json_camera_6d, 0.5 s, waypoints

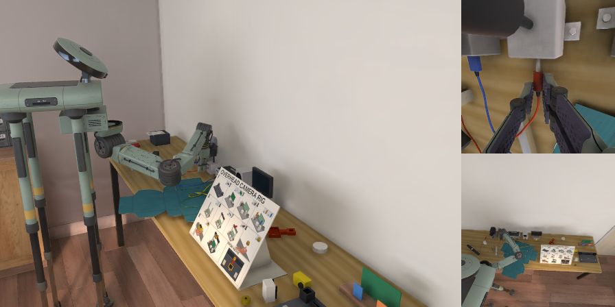R -161 74 2201, -10 79 61, 43 58 -69, 13. Base. Camera 796, 0 -95 -31
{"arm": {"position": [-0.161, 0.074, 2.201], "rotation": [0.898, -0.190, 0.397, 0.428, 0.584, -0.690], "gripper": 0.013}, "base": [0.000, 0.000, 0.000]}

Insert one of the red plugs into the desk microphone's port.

{"arm": {"position": [-0.151, 0.072, 2.206], "rotation": [0.897, -0.181, 0.402, 0.427, 0.585, -0.689], "gripper": 0.000}, "base": [0.000, 0.000, 0.000]}
